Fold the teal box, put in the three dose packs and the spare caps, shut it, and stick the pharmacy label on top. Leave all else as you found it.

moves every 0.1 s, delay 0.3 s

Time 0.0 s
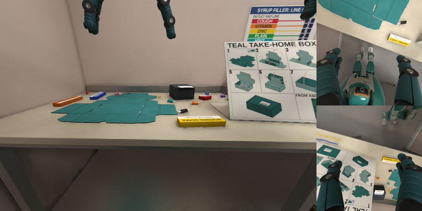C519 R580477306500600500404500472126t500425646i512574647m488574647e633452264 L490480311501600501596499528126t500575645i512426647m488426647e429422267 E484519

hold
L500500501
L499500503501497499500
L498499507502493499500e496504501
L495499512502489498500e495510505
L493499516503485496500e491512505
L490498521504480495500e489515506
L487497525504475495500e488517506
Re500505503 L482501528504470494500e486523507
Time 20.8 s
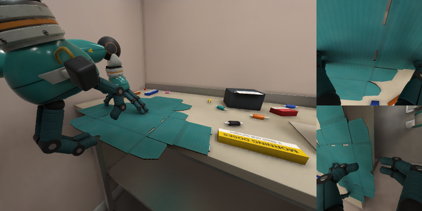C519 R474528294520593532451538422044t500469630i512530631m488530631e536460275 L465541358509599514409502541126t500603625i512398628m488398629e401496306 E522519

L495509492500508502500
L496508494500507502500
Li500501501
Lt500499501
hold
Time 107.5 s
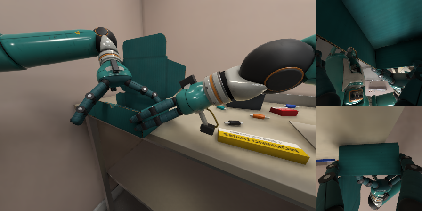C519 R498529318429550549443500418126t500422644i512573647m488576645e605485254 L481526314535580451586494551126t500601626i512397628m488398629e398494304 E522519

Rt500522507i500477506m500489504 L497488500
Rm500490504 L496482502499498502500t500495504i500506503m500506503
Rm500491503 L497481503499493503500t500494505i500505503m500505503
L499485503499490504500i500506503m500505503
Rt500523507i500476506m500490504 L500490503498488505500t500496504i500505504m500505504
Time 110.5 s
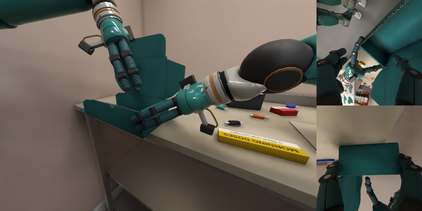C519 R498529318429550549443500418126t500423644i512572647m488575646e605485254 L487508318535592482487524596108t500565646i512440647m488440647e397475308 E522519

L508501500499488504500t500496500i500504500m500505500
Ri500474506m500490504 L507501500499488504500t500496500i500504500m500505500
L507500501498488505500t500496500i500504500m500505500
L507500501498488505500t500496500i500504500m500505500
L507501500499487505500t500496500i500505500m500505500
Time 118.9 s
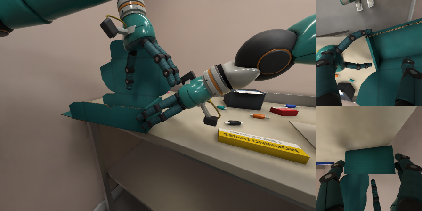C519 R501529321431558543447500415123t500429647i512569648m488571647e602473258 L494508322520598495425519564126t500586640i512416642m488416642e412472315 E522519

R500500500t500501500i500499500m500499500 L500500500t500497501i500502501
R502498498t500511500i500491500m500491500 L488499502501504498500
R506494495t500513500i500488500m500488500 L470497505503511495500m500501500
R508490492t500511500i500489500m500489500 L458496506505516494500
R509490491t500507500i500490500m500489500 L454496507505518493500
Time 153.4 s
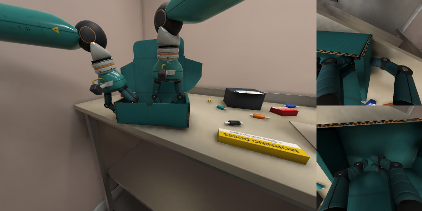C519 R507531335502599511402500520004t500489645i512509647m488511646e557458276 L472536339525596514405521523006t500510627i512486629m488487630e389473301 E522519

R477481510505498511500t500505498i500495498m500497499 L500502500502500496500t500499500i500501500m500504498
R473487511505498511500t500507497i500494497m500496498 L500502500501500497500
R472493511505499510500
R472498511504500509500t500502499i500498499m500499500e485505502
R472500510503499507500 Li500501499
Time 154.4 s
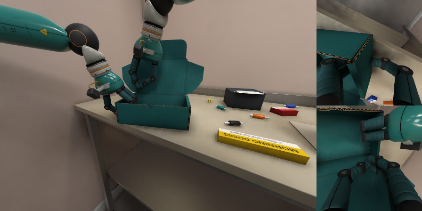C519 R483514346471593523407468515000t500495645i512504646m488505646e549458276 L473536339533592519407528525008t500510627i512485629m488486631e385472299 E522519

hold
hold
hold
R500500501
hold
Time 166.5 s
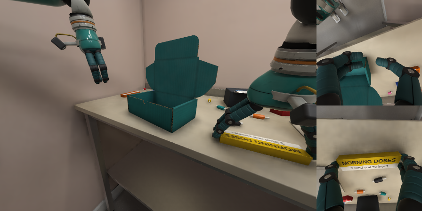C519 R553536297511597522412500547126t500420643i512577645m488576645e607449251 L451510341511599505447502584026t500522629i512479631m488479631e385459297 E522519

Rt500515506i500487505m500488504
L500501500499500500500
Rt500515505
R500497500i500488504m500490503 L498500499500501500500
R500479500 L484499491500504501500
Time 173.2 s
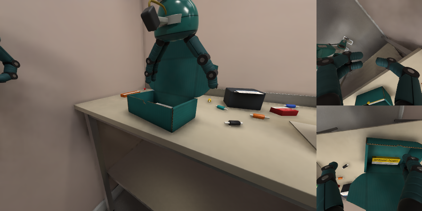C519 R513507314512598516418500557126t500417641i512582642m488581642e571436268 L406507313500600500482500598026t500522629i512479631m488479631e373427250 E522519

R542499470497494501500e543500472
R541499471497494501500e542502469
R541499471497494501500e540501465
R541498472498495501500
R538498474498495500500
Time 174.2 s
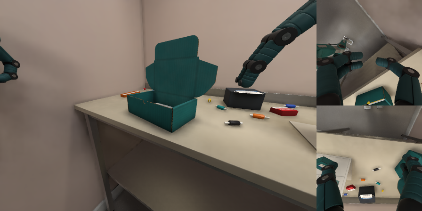C519 R552505282504599512408500538126t500417641i512582642m488581642e613435236 L406507313500600500482500598026t500522629i512479631m488479631e373427250 E522519

Lt500510507i500490506m500490506
Lt500536512i500463513m500464513
Lt500561504i500436505m500436505
Lt500564491i500433491m500434491
Lt500543486i500457486
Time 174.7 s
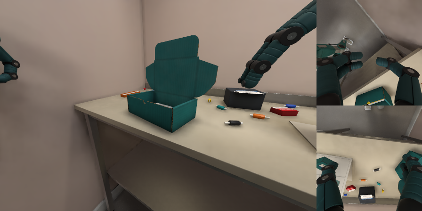C519 R553505281504599511408500538126t500417641i512582642m488581642e613435236 L406507313500600500482500598031t500524631i512477633m488477633e373427250 E522519

Li500481489
Lt500509493i500492494m500491494
hold
Lt500503498 B500500499
B501503493
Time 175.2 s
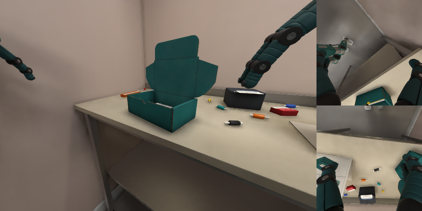C519 R553505282504599511408500538126t500417641i512582642m488581642e613435236 L406507313500600500482500598126t500597629i512403632m488402632e373427250 E522519

B503507481
B505512467
B507516454
B509520443
B511523435
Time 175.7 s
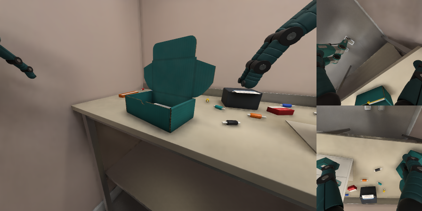C519 R553505282504599511408500538126t500417641i512582642m488581642e613435236 L406507313500600500482500598126t500602625i512400630m488397628e373427250 E522519

B512525429
B512525427
B512525427
B512524429
B511522435
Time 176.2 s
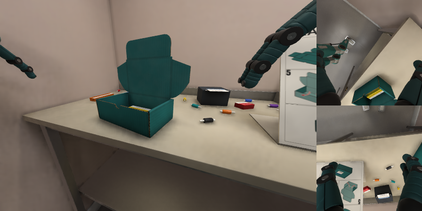C519 R553505282504599511408500538126t500417641i512582642m488581642e613435236 L406507313500600500482500598126t500602625i512400630m488397628e373427250 E522519

B509520443
B507516453
B505512465
B503507479
hold
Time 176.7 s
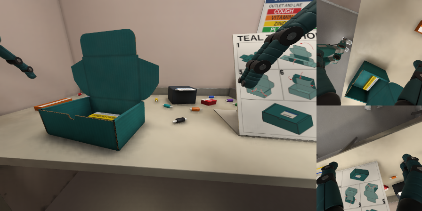C519 R553505282504599511408500538126t500417641i512582642m488581642e613435236 L406507313500600500482500598126t500602625i512400630m488397628e373427250 E522519

hold
L499500501t500499501i500501500m500501501 B500500500
L488503514500502500500t500490508i500510506m500511506
L476506528500504500500t500488510i500513508m500514508
L470507534500504500500t500488510i500511508m500512508
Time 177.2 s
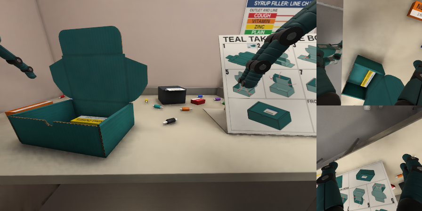C519 R553505282504599511408500538126t500417641i512582642m488581642e613435236 L406507313500600500482500598126t500602625i512400630m488397628e373427249 E522519

L470507534500504500500t500496504i500504503m500505504
L471507533500504500500t500495503i500503502m500505503
L471507533500504501500t500497502i500504502m500503502
L470507534501505501500t500493504i500506504m500505503
L471507534501505500500t500499500i500501501m500501500
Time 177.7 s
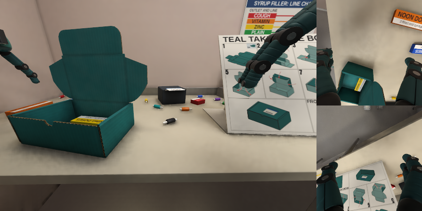C519 R553505282504599511408500538126t500417641i512582642m488581642e613435236 L395510327500600500487500599126t500590636i512413639m488411637e372432258 E522519

L471506533501504500500t500495503i500504502m500505503
L471506534500504501500t500502499i500498498m500499500
L471506534500504501500m500499500
L473507532501504501500t500502499
L483504520
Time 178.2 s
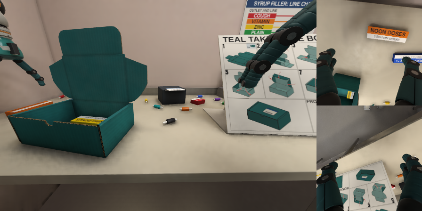C519 R553505282504599511408500538126t500417641i512582642m488581642e613435236 L379514345501600500496500600126t500585639i512417641m488416640e373441272 E522519

Li500499500
hold
L500499499500500500500
hold
hold
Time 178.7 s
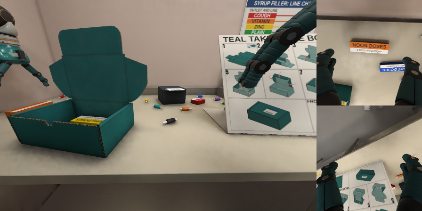C519 R553505282505599511408500538126t500417641i512582642m488581642e613435236 L368516358500600500501500600126t500586638i512415640m488415640e375452283 E522519

L500515500500501500500
L500530500
L500535501500501500500
L500530501
L500526500
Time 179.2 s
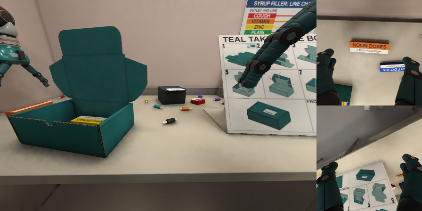C519 R553505282504599511408500538126t500417641i512582642m488581642e613435236 L368518358500600500502500600126t500586639i512415640m488415640e375452284 E522519

L500519499
L500510500
L500503500
hold
hold
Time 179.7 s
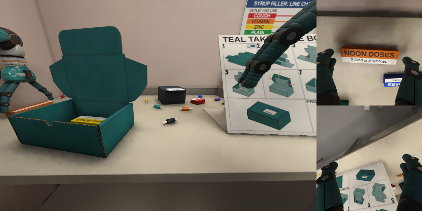C519 R553505282504599511408500538126t500417641i512582642m488581642e613435236 L368534358500600500502500600126t500586639i512415640m488415640e376457286 E522519

Lt500497502i500505503m500504503
Lt500496503i500506504m500505504
Lt500496503m500506504
Lt500496503i500505503m500507504
Lt500496502i500506503m500508503
Lt500495503i500506503m500507503
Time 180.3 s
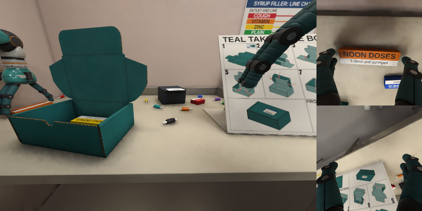C519 R553505282504599511408500538126t500417641i512582642m488581642e613435236 L368535358500600500502500600126t500585640i512417641m488416641e376457286 E522519

Lt500496502i500505502m500505501
Lt500501499i500501500m500499499
Lt500496501i500503501m500502501
Lt500490504i500507503m500507503
Lt500486505i500510503m500511504
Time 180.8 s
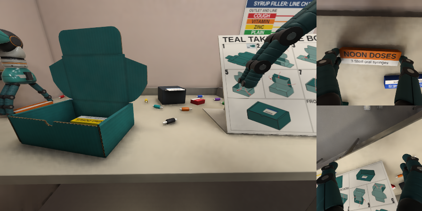C519 R553505282504599511408500538126t500417641i512582642m488581642e613435236 L368534358500600500502500600126t500580643i512425646m488425646e376457286 E522519

Lt500487505i500510504
Lt500482507i500515504m500515504
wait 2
L500480500i500513503
L501460499
L508454493500497500500
L517462484500492500500
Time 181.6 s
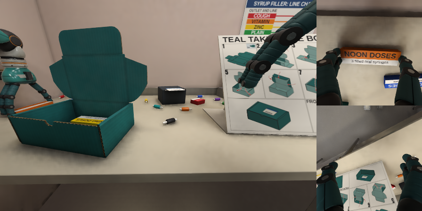C519 R553505282504599511408500538126t500417641i512582642m488581642e613435236 L368534358500600500502500600126t500578644i512427646m488427646e376457286 E522519

L525474475500488500500
L532487468500485500500
L535493465499483500500e496477472
L536494464499482500500e497482474
L535496465500480499500e498483475
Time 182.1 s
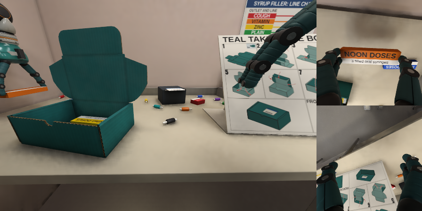C519 R553505282505599511408500538126t500417641i512582642m488581642e613435236 L375515351500600501492499600126t500578644i512427646m488427646e373446277 E522519

L532497467500477499500
L529497471500475500500
L526499473499474500500
L522499476499474499500
L521499479500474499500
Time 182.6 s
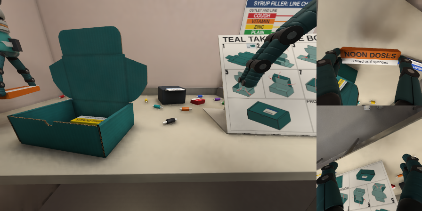C519 R553504282505599511408500538126t500417641i512582642m488581642e613434236 L391512334500600501461499592126t500578644i512427646m488427646e372434263 E522519

L523500479500474500500
L527500479500474500500
L535499482500476500500e501500503
L543499486500480500500e499508513
L547499491500486500500e498515525
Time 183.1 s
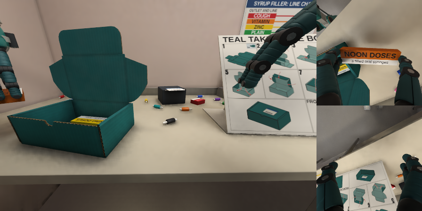C519 R553505282505599511408500538126t500417641i512582642m488581642e613435236 L405512320500600500422499563126t500578644i512427646m488427646e374428256 E522519

L549499495500490499500
L550499497500491499500
L550501498500492500500
L548503500500493500500
L542506501500494499500
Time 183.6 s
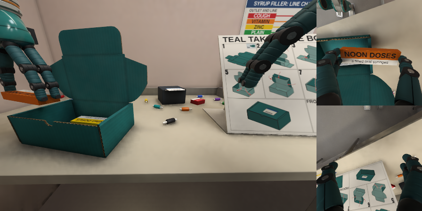C519 R552504282505599511408500538126t500417641i512582642m488581642e613435236 L429511312499600501405499530126t500578644i512427646m488427646e374434266 E522519

L526504501500496499500
L509501500
hold
hold
Lt500483506i500513504
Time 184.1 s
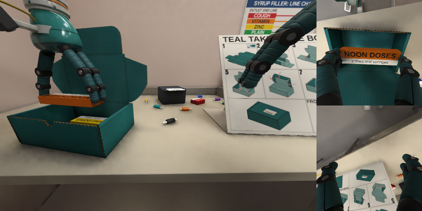C519 R553505282505599511408500538126t500417641i512582642m488581642e613435236 L451513311500600500402500519126t500578644i512427646m488427646e380456291 E522519

hold
L500511499
L500529497
L500540497500501500500
L500540498
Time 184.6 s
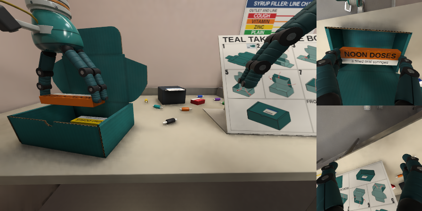C519 R552505282505599511408500538126t500417641i512582642m488581642e613435236 L452513311500600500402500518126t500578644i512427646m488427646e380456291 E522519

L500533499e501512503
L500522499
L500512500
hold
hold
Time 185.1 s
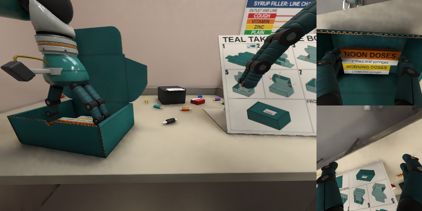C519 R553505282504599511408500538126t500417641i512582642m488581642e613435236 L452529310500600500402500519126t500578644i512427646m488427646e380464292 E522519

hold
Lt500492503i500507502m500507502
L500501500t500499500i500500501m500500501
Lt500501499i500498500m500499500
Lt500502499i500498500m500498500
Lt500503498i500497499m500497499
Lt500506496i500493496m500492496
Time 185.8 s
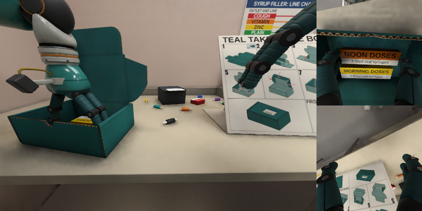C519 R553505282504599511408500538126t500417641i512582642m488581642e613435236 L452534310500600500402500519126t500579644i512426646m488426646e380465292 E522519

L500500500t500504497m500494496
Lt500500499i500496497m500496497
Lt500498501i500499499m500499499
hold
hold
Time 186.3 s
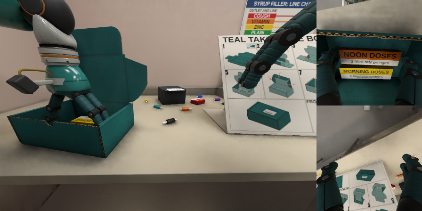C519 R552505282504599511408500538126t500417641i512582642m488581642e613435236 L452534310500600500402500519126t500585640i512419643m488419643e380465292 E522519

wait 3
L500493500
L500479500
L499465499
L499455495
L489457495499501500500
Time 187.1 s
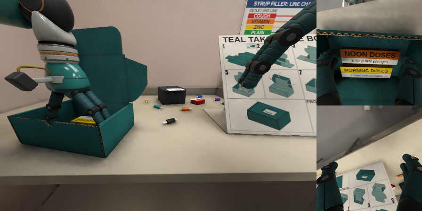C519 R553505282504599511408500538126t500417641i512582642m488581642e613435236 L452532310500600500402500519126t500583641i512418642m488418642e380464292 E522519

L472470499499504501500
L457484503499506501500
L450494505500506500500
L447499506500507500500e499455447
L447500507500508500500
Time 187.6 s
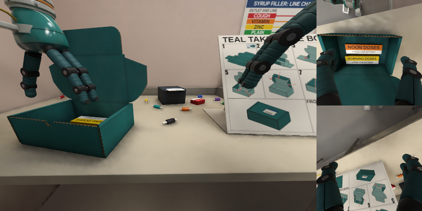C519 R553505282504599511408500538126t500417641i512582642m488581642e613435236 L444512309500600500403499523126t500583641i512418642m488418642e376449283 E522519

L448500511500511500500
L449500516500517501500
L455501521500524502500
L465500525500528502500
L472500528500530502500
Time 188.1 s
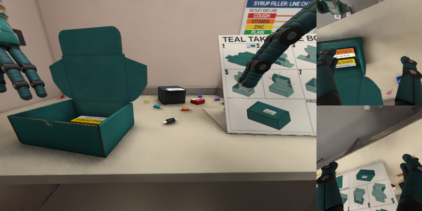C519 R553504282504599511408500538126t500417641i512582642m488581642e613435236 L415511314500600500408499539126t500583641i512418642m488418642e375427258 E522519

L475501530500530502500
L478502535501528502500
L481503543501525502500
L486504550500521502500
L491506553500516502500
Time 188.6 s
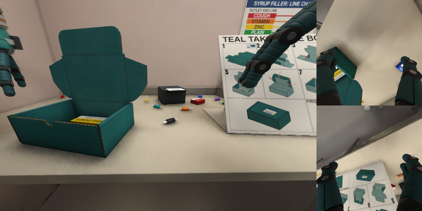C519 R553505282504599511408500538126t500417641i512582642m488581642e613435236 L397512329497600501440497580126t500583641i512418642m488418642e374431260 E522519

L495506554501512501500
L496505554501510501500
L496505554501510501500e522535545
L496506555501510501500
L497505549501509501500
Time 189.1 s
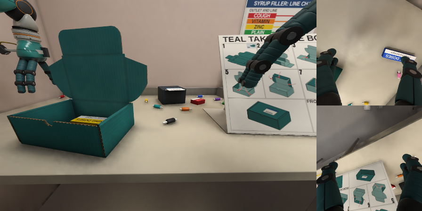C519 R553504282505599511408500538126t500417641i512582642m488581642e613435236 L392514357496600503469496595126t500583641i512418642m488418642e375448280 E522519

L498504536501507501500
L498502529501506502500
L498502527501505502500
L499502522501504501500
L500500512
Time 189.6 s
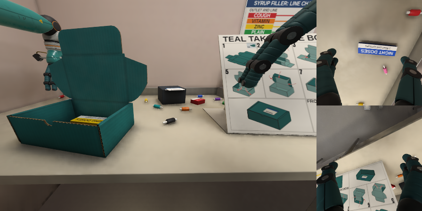C519 R553504282505599511408500538126t500417641i512582642m488581642e613435236 L390517381496600503485496599126t500583641i512418642m488418642e391463303 E522519

hold
hold
hold
L500514500t500503498i500496498m500497498
L500528499
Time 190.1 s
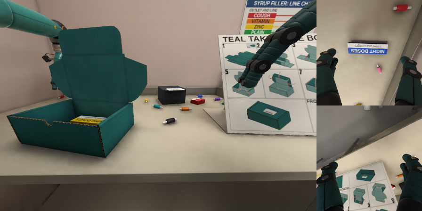C519 R552504282505599511408500538126t500417641i512582642m488581642e613435236 L389517388495600504490495599126t500583641i512418642m488418642e405465312 E522519

L500532499i500497498m500497498
L500529499
L500525500
L500519500
L501510500
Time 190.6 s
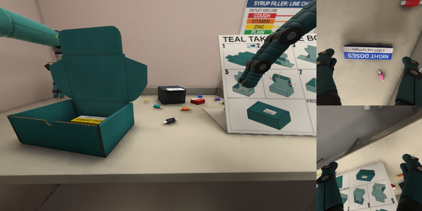C519 R553504282504599511408500538126t500417641i512582642m488581642e613435236 L389528388495600504489495599126t500586639i512415640m488415640e403470311 E522519

hold
L500500500
hold
Lt500496503i500504503m500504503
Lt500495503i500505503m500505503
Lt500495503i500505503m500505503
Lt500495503i500505503m500506503
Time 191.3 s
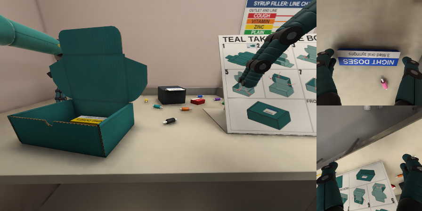C519 R553504282504599511408500538126t500417641i512582642m488581642e613435236 L389535388495600504489495599126t500586639i512415640m488415640e403474311 E522519

Lt500497502i500504503
Lt500497502i500504503m500504503
Lt500497501i500506502m500503502
Lt500501499i500503501m500499500
Lt500496501i500506502m500503501
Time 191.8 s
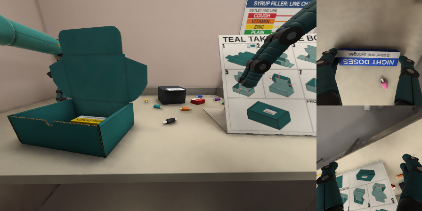C519 R553504282504599511408500538126t500417641i512582642m488581642e613435236 L389535388495600504489495599126t500579643i512421644m488422644e403474311 E522519

Lt500489504i500509503m500507502
Lt500485505i500511504m500510503
Lt500487505
Lt500483506i500514504m500512504
hold
Lt500483506
L500501500m500510504
hold
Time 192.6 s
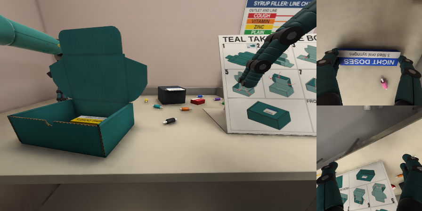C519 R553504282504599511408500538126t500417641i512582642m488581642e613435236 L389535388495600504489495599126t500577644i512425646m488425645e403474311 E522519

L500489500
L500468500
L501456494500498500500
L502460483500496500500
L501470472500494500500
L502483463500493500500
L503493457499492500500
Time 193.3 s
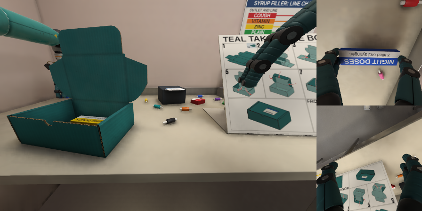C519 R553504282504599511408500538126t500417641i512582642m488581642e613435236 L389523387495600505488495599126t500577644i512426646m488425646e400468310 E522519

L504496452499491499500
L505495450500490499500
L505495448500490499500
L505496447499489499500
L506496447499488499500
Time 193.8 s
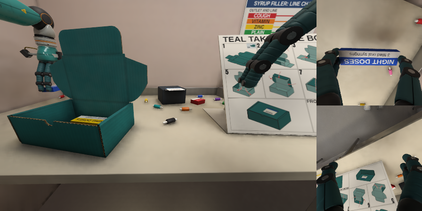C519 R553504282504599511408500538126t500417641i512582642m488581642e613435236 L391515370494600504477494597126t500577644i512426646m488425646e380457291 E522519

L508496449499487499500
L512497453499482499500
L517498458499477499500
L521499465500474500500e501486481
L523499471500473500500
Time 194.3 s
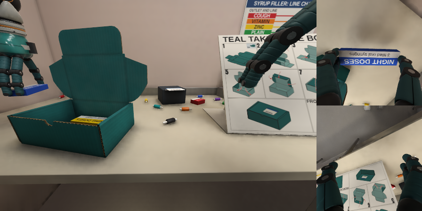C519 R553504282504599511408500538126t500417641i512582642m488581642e613435236 L393512341493600503458494590126t500577644i512426646m488425646e373436268 E522519

L525500476500473499500
L528500477499474499500
L536499479499476500500
L543499483500480500500
L549500488500485500500
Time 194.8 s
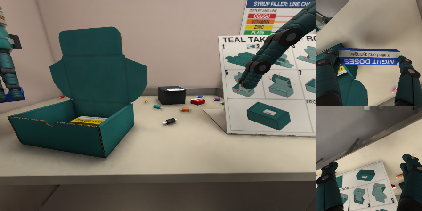C519 R553505282505599511408500538126t500417641i512582642m488581642e613435236 L405512320493600500419494559126t500577644i512426646m488425646e374429259 E522519

L550499493500490500500
L551499496500493500500
L551500496500493499500
L548503498500493499500e516559556
L544506500500494500500e525550551
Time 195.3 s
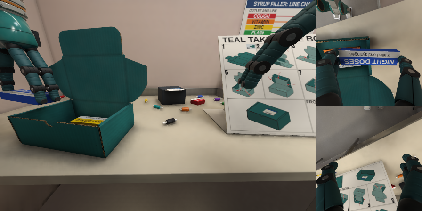C519 R552505282505599511408500538126t500417641i512582642m488581642e613435236 L426511312493600498405494531126t500577644i512426646m488425646e374435269 E522519

L527504500
L509502500
hold
hold
hold
